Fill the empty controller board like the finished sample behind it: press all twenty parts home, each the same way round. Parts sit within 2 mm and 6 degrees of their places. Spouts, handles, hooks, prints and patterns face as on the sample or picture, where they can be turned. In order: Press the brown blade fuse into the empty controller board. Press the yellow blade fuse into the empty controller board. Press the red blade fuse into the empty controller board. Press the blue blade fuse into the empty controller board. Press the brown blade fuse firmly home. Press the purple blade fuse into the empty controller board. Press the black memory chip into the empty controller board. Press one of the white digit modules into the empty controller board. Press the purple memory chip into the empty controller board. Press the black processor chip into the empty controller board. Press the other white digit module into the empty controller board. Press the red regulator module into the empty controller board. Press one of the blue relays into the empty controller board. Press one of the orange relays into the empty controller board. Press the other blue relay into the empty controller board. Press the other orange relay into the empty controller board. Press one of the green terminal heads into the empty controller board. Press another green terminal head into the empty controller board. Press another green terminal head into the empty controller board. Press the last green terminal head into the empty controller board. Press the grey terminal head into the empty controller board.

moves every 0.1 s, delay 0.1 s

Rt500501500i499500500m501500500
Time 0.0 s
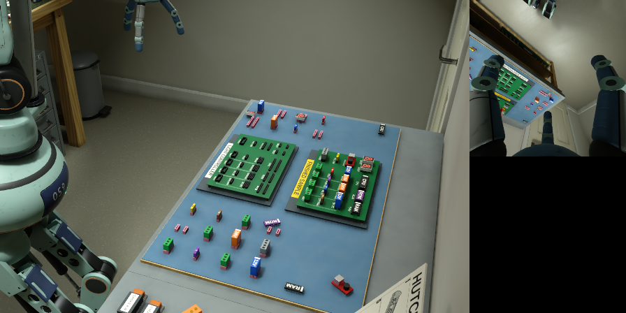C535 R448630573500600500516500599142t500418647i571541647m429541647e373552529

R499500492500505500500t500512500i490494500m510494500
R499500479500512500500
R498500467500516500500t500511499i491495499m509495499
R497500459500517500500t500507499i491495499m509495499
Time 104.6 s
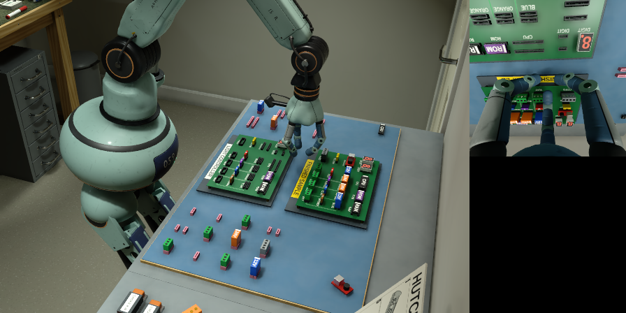C535 R546689532499600499575501566027t500478647i518511647m481511647e485569555

R541501532501473499500
R541500533500473499500
R541500533500473500500
R541500532501473500500
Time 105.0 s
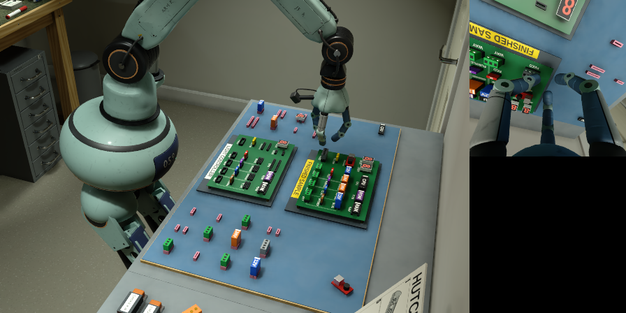C535 R564689546500600500543501591028t500478647i519511647m481511647e495575560

R541501532501473499500
R541501532501473499500
R540501533500474499500
R541502533500474499500
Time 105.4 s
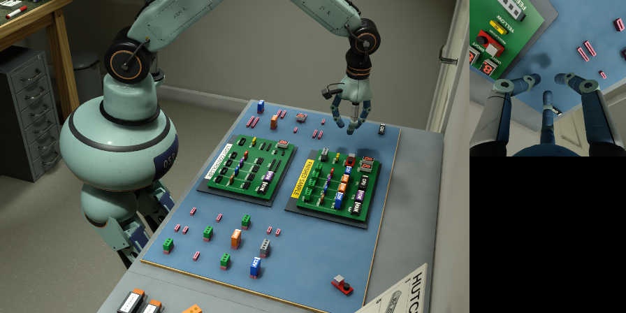C535 R582689560499600500503500600028t500478647i519511647m481511647e506585565

R541504532500473499500
R541506532501473500500
R540510531501473500500
R537514528500474499500
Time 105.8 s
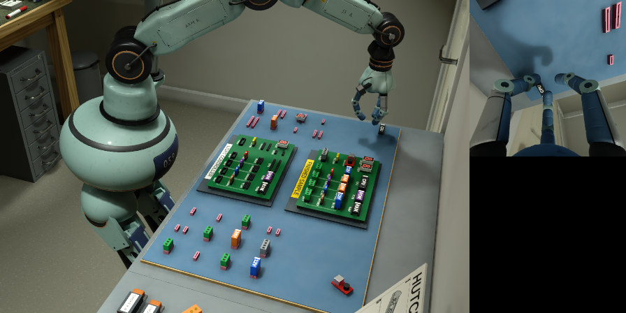C535 R600691575499600500463500593028t500478647i519511647m481511647e517601573

R524517518500480499500
R512517509501486499500
R504510502501493499500
R501504500500498499500
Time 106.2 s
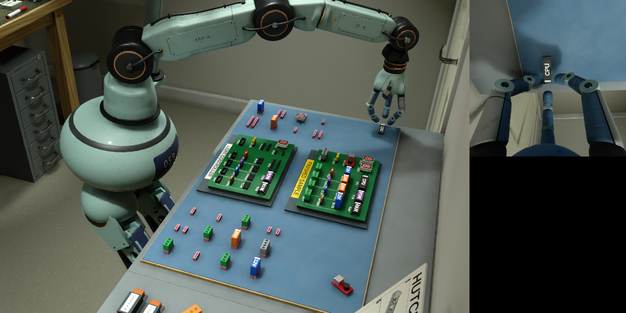C535 R610698583499600500436499577028t500478647i519511647m481511647e525621578

hold
hold
R499501500
R498504499
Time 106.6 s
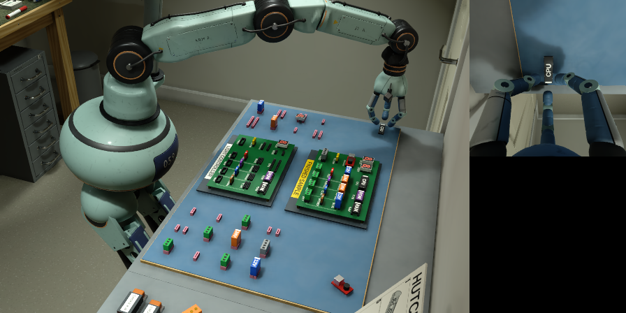C535 R610699583500600500435500576028t500478647i519511647m481511647e525621578

R499505499
R500506499500501500500
R500506500
R500505500t500505500i495497500m504497500
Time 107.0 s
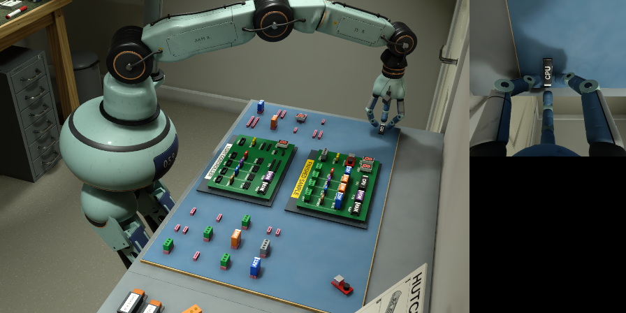C535 R610701583500600500436500576028t500478647i519511647m481511647e525621577

R500504500
R500503500t500505500i495497500m504497500
Rt500505500i495497500m505498500
Rt500505500i495497500m505498500
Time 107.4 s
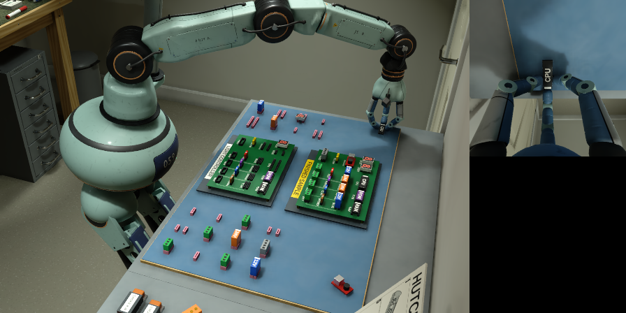C535 R610703583500600500436500577019t500483647i515509647m484509647e525621577

Rt500501499i498499499m501500499
Rt500504498i494496496m505497497
Rt500507496i490494494m509495495
Rt500508496i490493494m510494495
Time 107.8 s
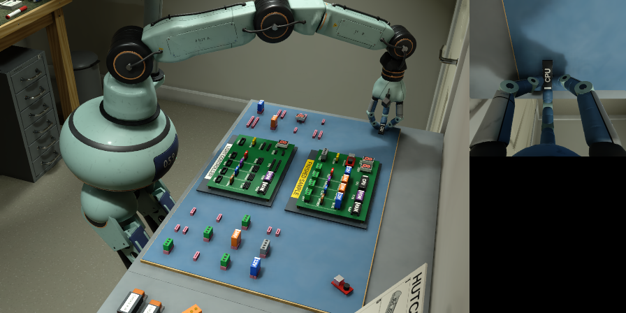C535 R610703583500600500436500577016t500484647i513508647m486508646e525621577

hold
R500496500m508495496
R499491499
R491481494
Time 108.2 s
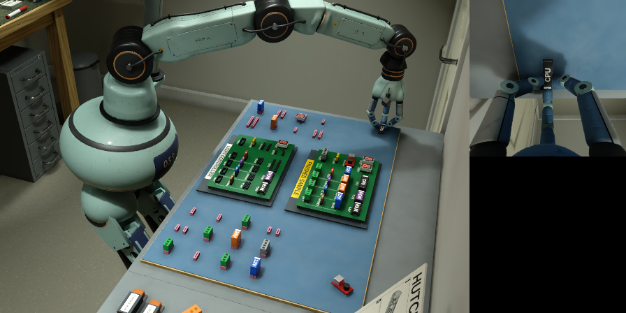C535 R610702583500600500436500577014t500485646i513508647m487507646e525621577

R481474488
R469475481
R461482476
R458489473
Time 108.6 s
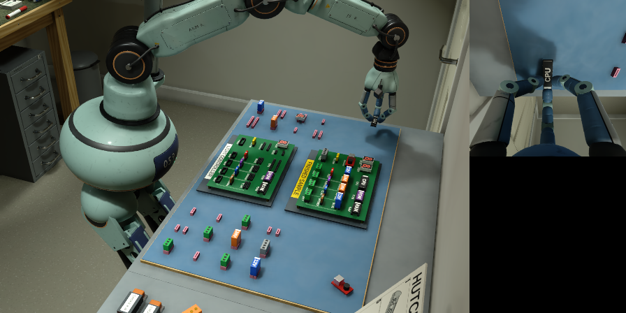C535 R600692577500600500436500577014t500485646i512508647m487507646e519605574

R457493472
R456496472500499501500
R456498472
R456499472
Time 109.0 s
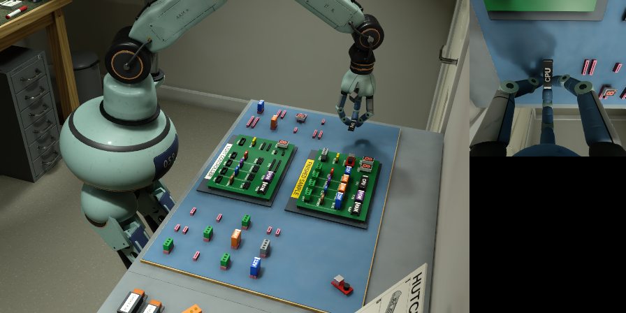C535 R582689565501600500435500576014t500485646i512508647m487507646e507586568

R456499472
R456500473
R456500473
R457501472
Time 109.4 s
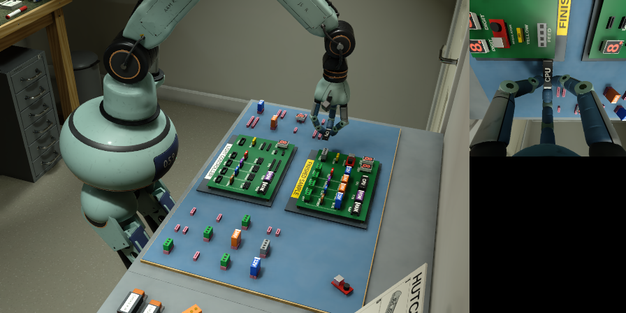C535 R563689553501600500435500576014t500485646i512508647m487507646e495575563

R457501472i491492495m508496496
R457502473
R457502473
R459504473
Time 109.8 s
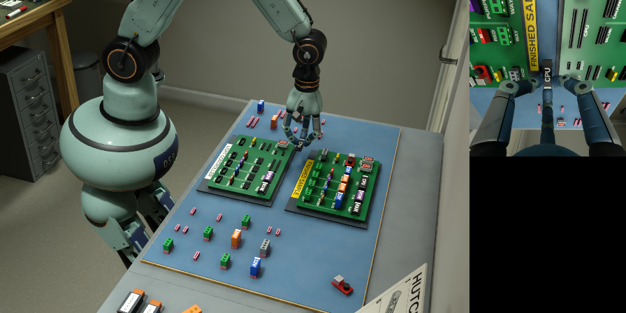C535 R544690541500600500435500576014t500484646i513507647m487507646e484567559

R462507475
R473511483
R486513492
R495510497
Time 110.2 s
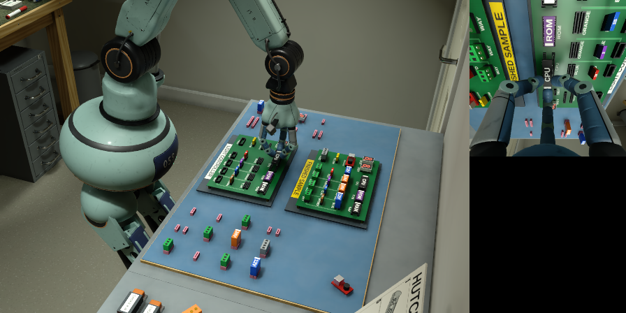C535 R530693532500600500435500576014t500484646i513507647m487507646e478564556

hold
hold
hold
R501501500499500498500
R502502500498501497500
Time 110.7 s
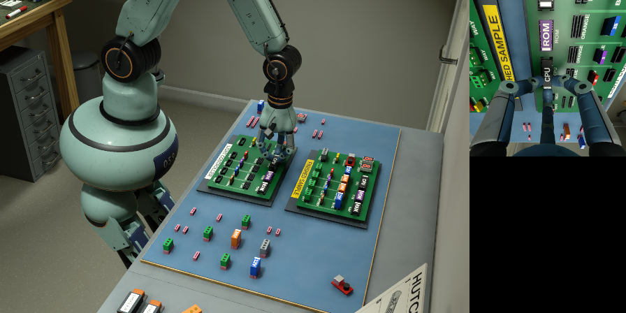C535 R529695531500600500435500576014t500484646i513507647m487507646e479565555

R501503500
R500504500
hold
Rt500506497i493494496m505496497
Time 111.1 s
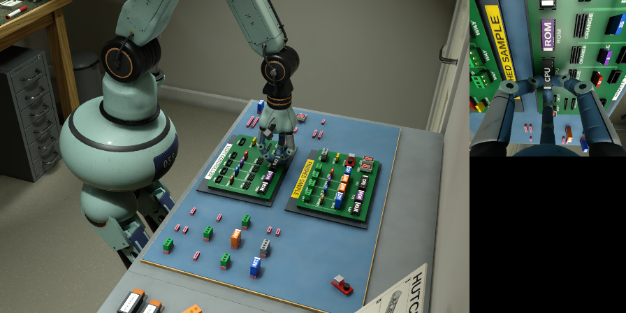C535 R530696531502600498436503577014t500484646i513507647m487507646e479565555

R500501500t500502499i498498499m502499499
Rt500499500i501501500m499501500
Rt500497500i503502500m497502500
Rt500497500i504502500m497502500
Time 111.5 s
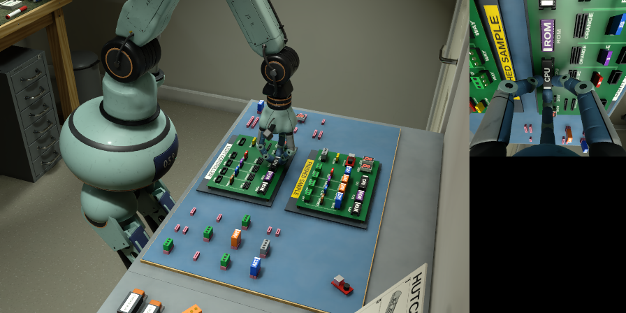C535 R530696531502600498436503577017t500483647i513508646m486508646e479565555

hold
R500501500
Ri502501500
Rm499501500
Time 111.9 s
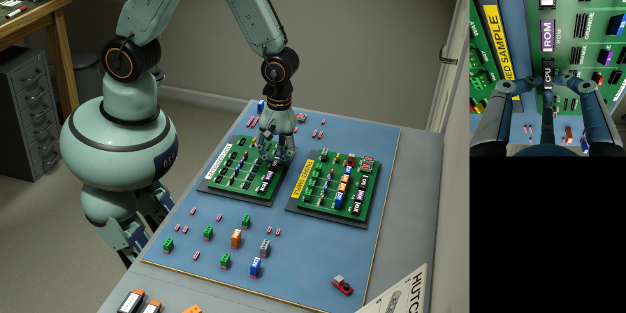C535 R529697531502600498436503577023t500480647i517509646m483509646e479565555

R500496500i501501500
R500493500t500505500i496498500m504498500
R499492498501500500500m504498500
R498494495501500501500t500505500
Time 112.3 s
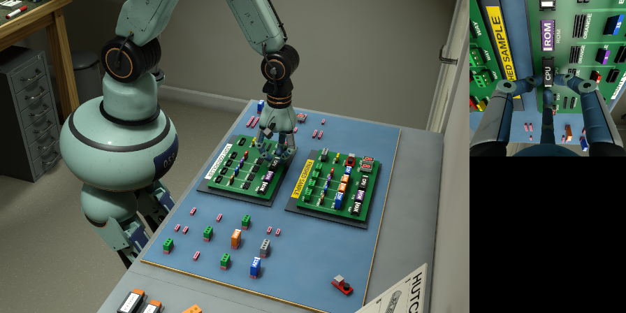C535 R529695531502600498436503577020t500483647i516509646m484509646e478565555

R497497490501500502500t500505500i496498500m504498500
R497499488501500502500t500505500i496498500m504498500
R498499491t500505500i496498500m504498500
Rt500505500i496498500m504498500
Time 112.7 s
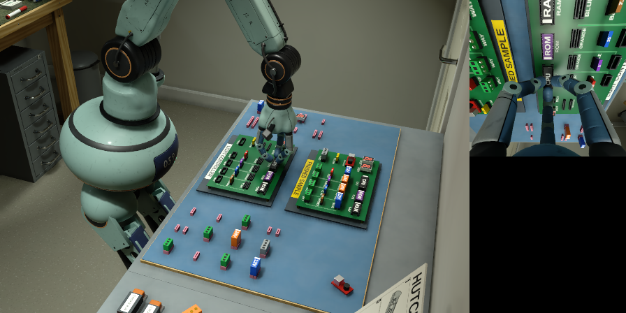C535 R528694527500600500436500577009t500489647i512507647m489507646e478564554

Rt500505500i496498500m504498500
Rt500505500i496498500m504498500
Ri496497500m504497500
Rt500501499i497498499
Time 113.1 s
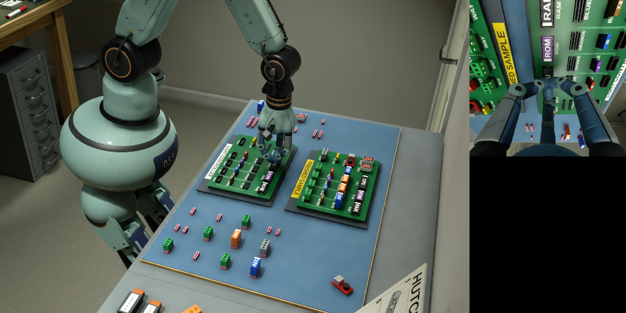C535 R528694527500600500436500577001t500494647i508505647m492505647e477564554

R500501500t500505498i494496497m505496497
R500506500t500506497m506496496
R500511500
R500513500m505497497
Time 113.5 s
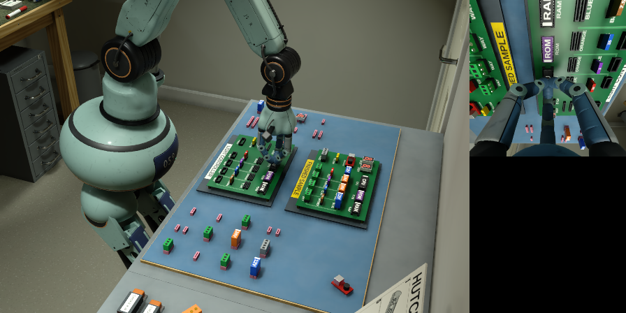C535 R528695527500600500436500577000t500494647i507504647m493504647e478565553

R500514500t500507497i493496496m507496496
R500516501t500507497i492495496m508495496
R500518501
hold
hold
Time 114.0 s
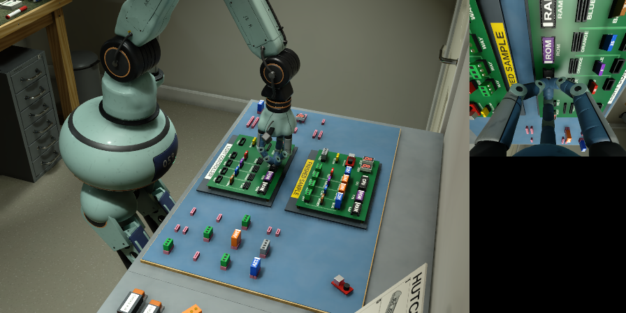C535 R528695527501600499436502577000t500495646i507505646m493505646e479565553

R499505501
R500494504501501501500m507494496
R506490518501508501500t500500499i498498498m502498498
R512489534500516500500t500488499i509504499m491504499
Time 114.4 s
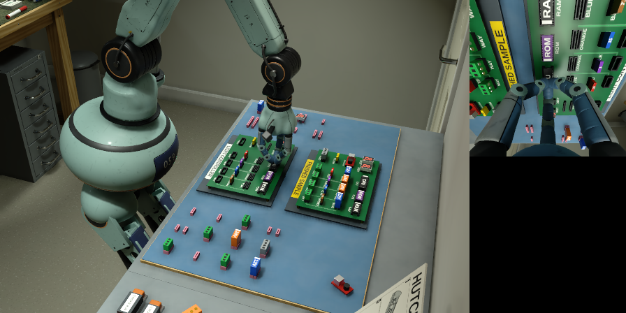C535 R529694528500600500438500578000t500494647i507505647m493505647e478565554

R515493545500520500500t500480500i515508500m485508500
R517497551500522500500t500482500i515508500m485508500
R518500552500522500500
R518500552501522500500i505503500
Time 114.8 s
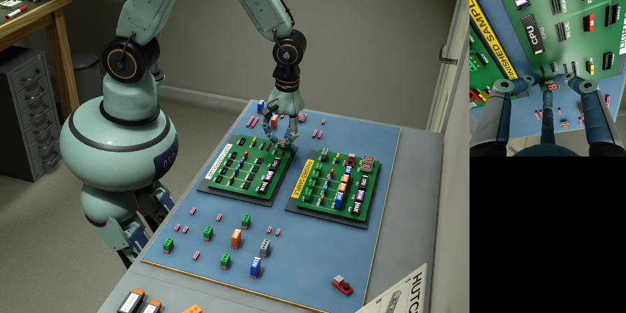C535 R535691548500600499463501593030t500476647i520511646m480511646e478563561

R518500552501522500500
R518500552500523500500
R518500551500522499500
R518501552501522499500
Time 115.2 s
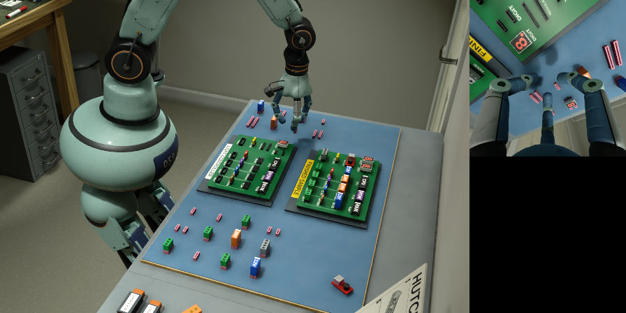C535 R543692571500600499496501600036t500474647i523513646m477513646e483565568

R518503550501523500500
R517506546501522500500
R512510534501517500500
R506513519501512499500
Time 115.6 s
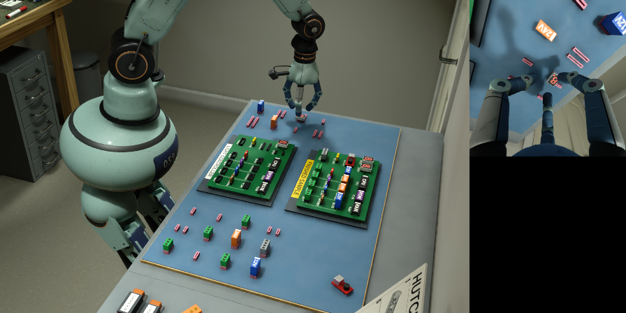C535 R551693592500600499527501596036t500474647i523513646m477513646e489569577

R502509507
hold
R500500499500500500500
hold
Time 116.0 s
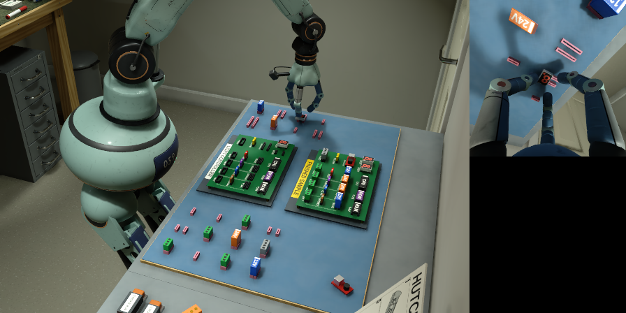C535 R552696595500600500534500594036t500474647i523513646m477513646e492571579

hold
R500504500
R500508499
R500510499
R500509499t500505500i496498500m504498500
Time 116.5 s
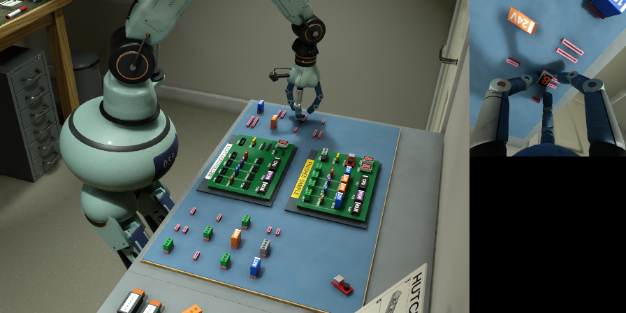C535 R552698595500600500534500594036t500474647i523513646m477513646e493572579

R500507500
R500504500t500505500i496498500
Rt500505500i496497500m504498500
Rt500505500i496497500
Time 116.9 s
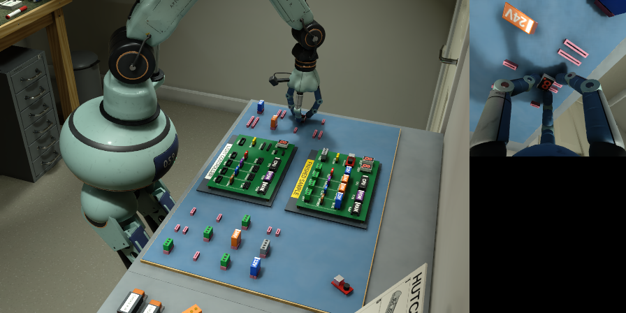C535 R552701594500600500534500594028t500478647i519511646m481511646e495574579

Rt500501500i499499500m501500500
Rt500504498i495497498m504497498
Rt500507496i491495495m509495495
Rt500509495i489494494m511493494
Rt500508496m510494495
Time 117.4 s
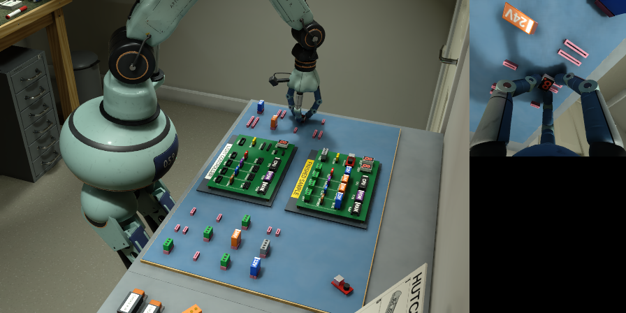C535 R552701594500600500534500594025t500481647i518511647m482511646e495574579

R500496500
R499489498i491494496
R496479489i492493496
R492472478
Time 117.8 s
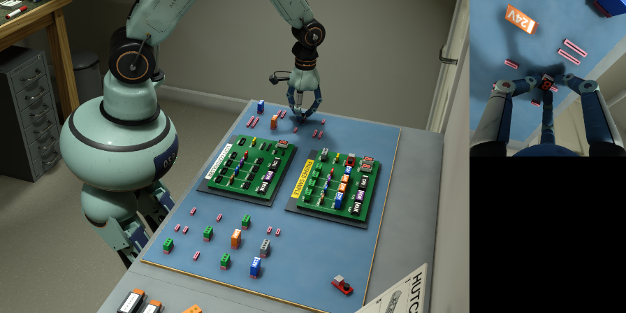C535 R552699594500600500534500594024t500481646i517511646m482510646e493572579

R487476465
R483485454
R481492449500499501500
R481497449
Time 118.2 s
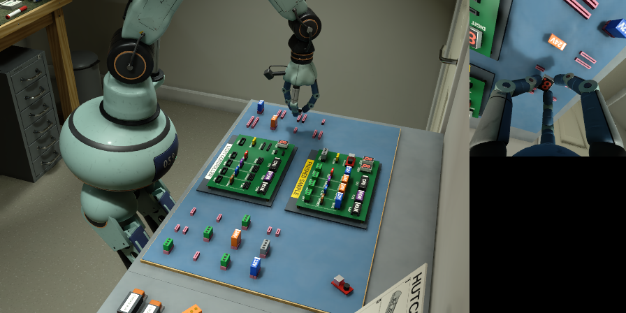C535 R546689580501600500534500594024t500481646i517510646m482510646e484566572

R482500449500499500500
R482501449
R482504450
R483507454499499501500
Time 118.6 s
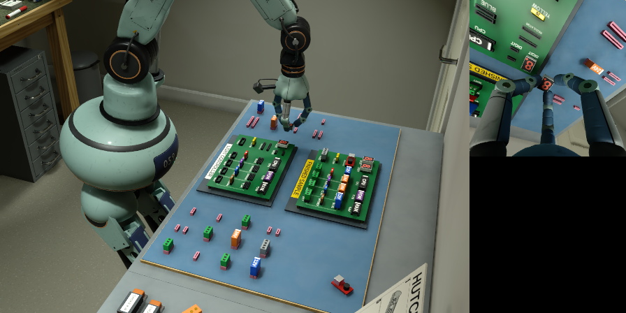C535 R538689557500600501533499594024t500481646i517510646m483510646e478563565

R488512468
R494515483
R498511494499500500500
Rm509493496
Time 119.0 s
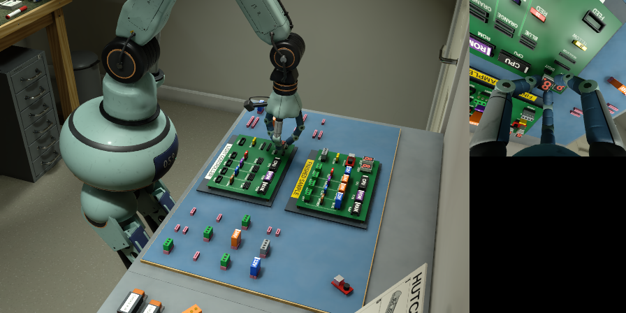C535 R533693543500600501532500595024t500481646i517510646m483510646e479564559

hold
R500500500
hold
R500502501500499500500
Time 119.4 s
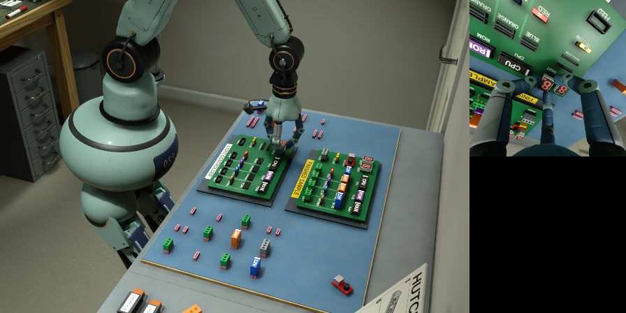C535 R532694543500600500532500595024t500480646i517510646m482510646e479564559

R499503502500498500500
R499503501
R500504500
R500504500
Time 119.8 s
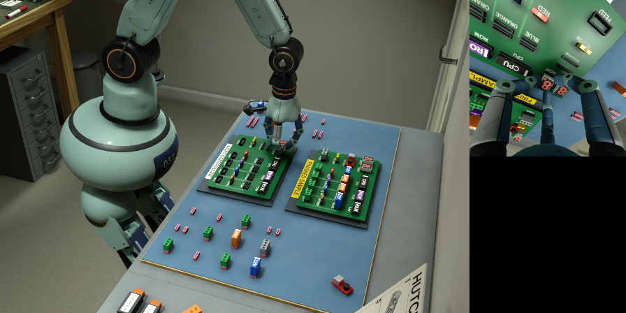C535 R532695543500600500530500595024t500480646i517510646m482510646e480565559

R500503500
R500502500
Rt500506498i493495497m507495497
R500501500t500502499i498498499m502498499
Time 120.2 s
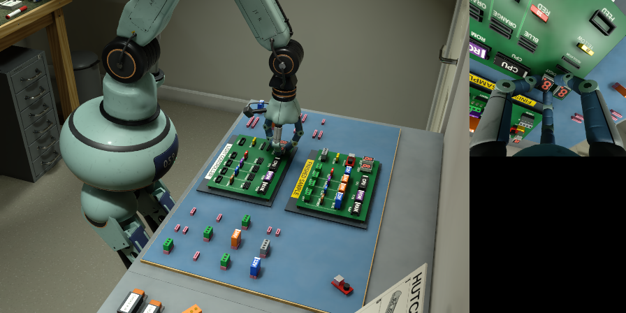C535 R532697543500600500530500595024t500480646i517510646m482510646e481565559

Rt500499500i501501500m499501500
Rt500497500i503501500m497501500
Ri502501500m498501500
hold
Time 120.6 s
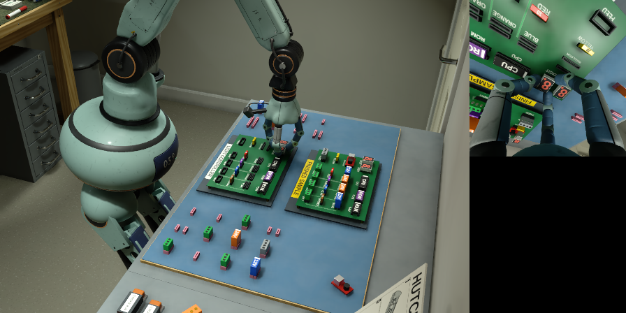C535 R532697543500600500530500595027t500479646i519511646m481511646e481565559

R500499500t500499500
R500495500t500499500i501501500
R500490500t500504500i497498500m503498500
R500490500
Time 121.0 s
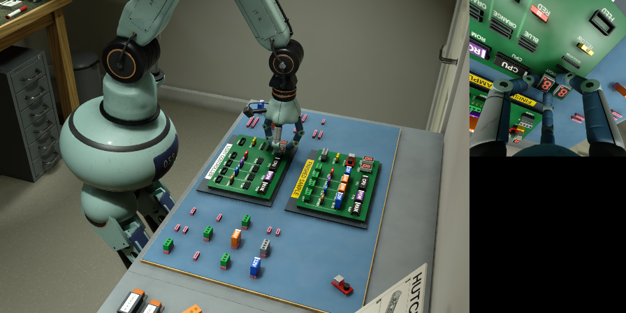C535 R532696543500600500530500595030t500477646i520512646m480511646e480565559

R500492499t500504500m503498500
R499495499t500504500i496498500m504498500
R499498498t500504500i496498500
Rt500504500i496498500m504498500
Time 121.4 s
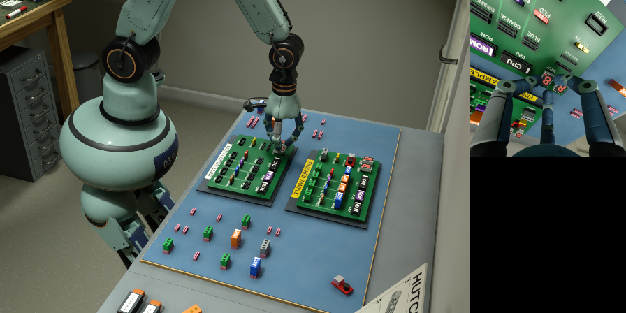C535 R532692543500600500530500595022t500482646i517510646m483509646e478563560

Rt500504500i496498500m504498500
Rt500504500i496498500
Rt500504500i496498500m504498500
Rt500504500i496497500m504498500
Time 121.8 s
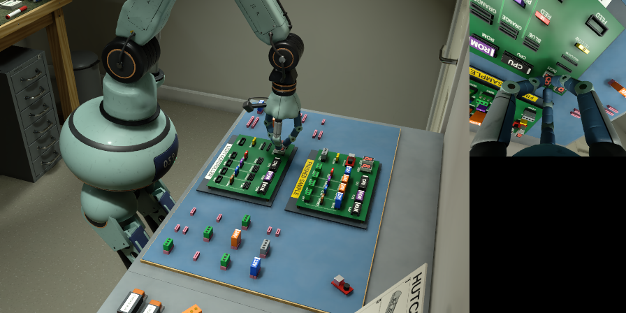C535 R532692542500600500530500595012t500487646i512507646m487507646e478563559

Rt500504500i496497500m504498500
Rt500504500i496497500m504498500
R500504500t500504500i496497500m504498500
R500509500t500504500i496498500m504498500
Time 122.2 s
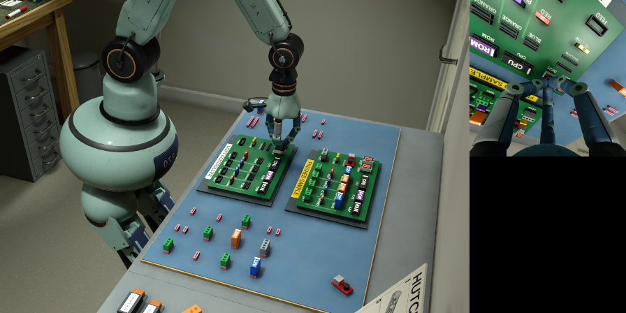C535 R532692542500600500530500595002t500492646i508504647m491505646e478563559

R500512500t500504500m504497500
R500514500t500504498i494497497m505497497
R500517500t500507496i491495495m508495495
R500518500
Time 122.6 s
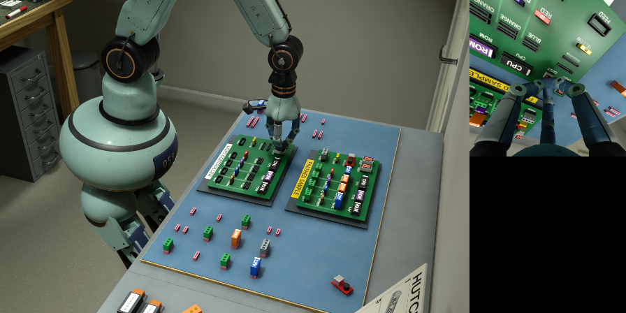C535 R532694542500600500530500595000t500493647i506504647m493505647e479564559

R500518501m508495496
hold
hold
R500506501
R500493501
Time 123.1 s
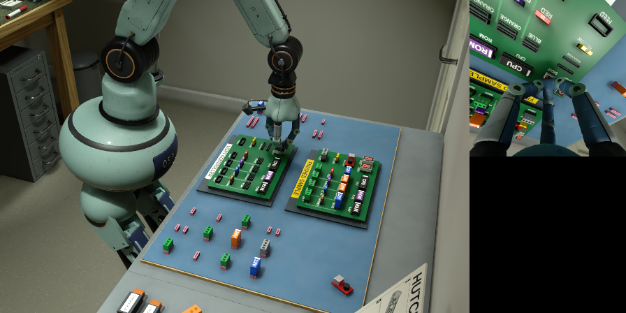C535 R532694542501600499530501595000t500493646i505504646m494504646e479564559

R500479501i492495496
R500468500t500507497
R500472500
R500481500
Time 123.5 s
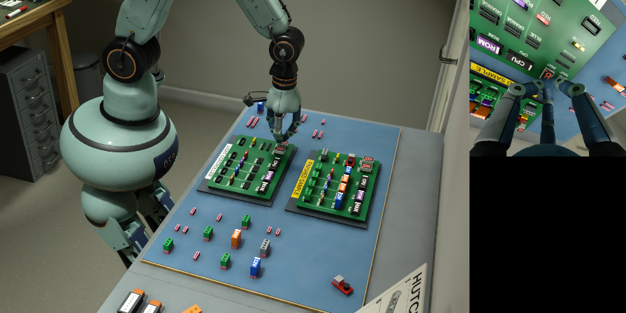C535 R532687542500600500530500595000t500493647i506504647m494504647e474561561

R500491500
hold
R500500500
Rt500505498i494496497m505497497
hold
B500496500
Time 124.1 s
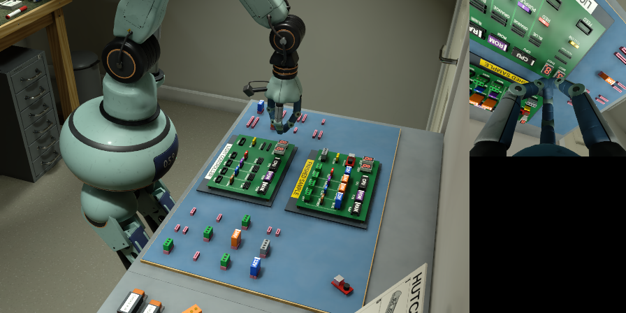C535 R532681542500600500530500595000t500493647i506504647m493504647e471560562

Rt500504498i494497497 B499489500
B498481500
B497474500
Rm505497497 B496470501
